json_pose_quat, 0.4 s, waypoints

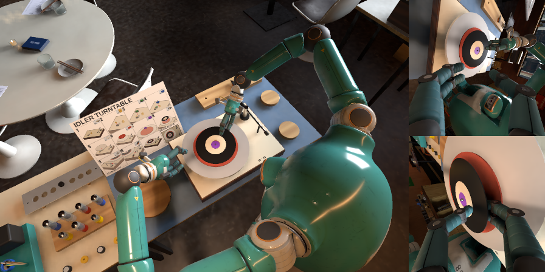R 431 -58 144, -15 72 -68, 12 -67 -74, 12, tips 0 -16 145, 12 13 146, -12 13 146. L 429 188 281, -4 -77 -64, -2 -64 77, 44, tips 0 31 145, 12 -30 147, -12 -30 146. Base. Camera 112 384 1063, 35 -35 -87, -76 -65 -4
{"right": {"position": [0.431, -0.058, 0.144], "rotation": [0.400, -0.912, -0.086, 0.042], "gripper": 0.012, "thumb": [0.000, -0.016, 0.145], "index": [0.012, 0.013, 0.146], "middle": [-0.012, 0.013, 0.146]}, "left": {"position": [0.429, 0.188, 0.281], "rotation": [0.423, 0.906, -0.018, -0.013], "gripper": 0.044, "thumb": [0.000, 0.031, 0.145], "index": [0.012, -0.030, 0.147], "middle": [-0.012, -0.030, 0.146]}, "base": [0.000, 0.000, 0.000]}

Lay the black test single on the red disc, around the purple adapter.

{"right": {"position": [0.434, -0.074, 0.142], "rotation": [0.403, -0.910, -0.085, 0.044], "gripper": 0.018, "index": [0.012, 0.020, 0.147], "middle": [-0.012, 0.019, 0.147]}, "left": {"thumb": [0.000, 0.031, 0.146], "index": [0.012, -0.030, 0.146]}}
